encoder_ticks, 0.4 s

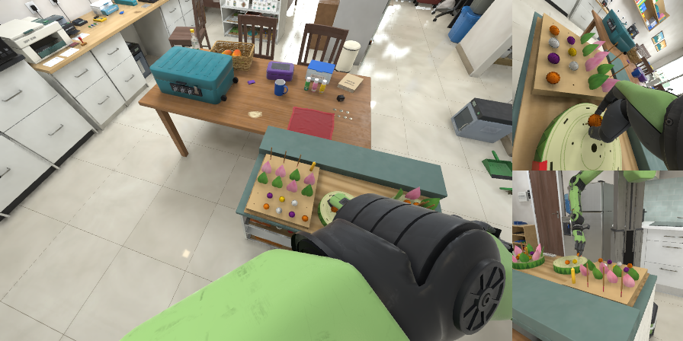R joints -45 48 85 -5 36, 208 -482 100, 2 -22 -97, 100 9 0, 13, tips 15 27 124, 15 66 125, 7 44 63, -10 43 56. Torso joints 936. Base. Head -28 58. Camera 111 -33 896, 47 -25 -85, -47 -88 0
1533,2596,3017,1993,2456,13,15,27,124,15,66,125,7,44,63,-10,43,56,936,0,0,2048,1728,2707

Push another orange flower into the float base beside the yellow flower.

1550,2577,3003,1986,2452,0,18,41,121,17,52,122,7,45,62,-10,42,56,936,0,0,2048,1729,2707
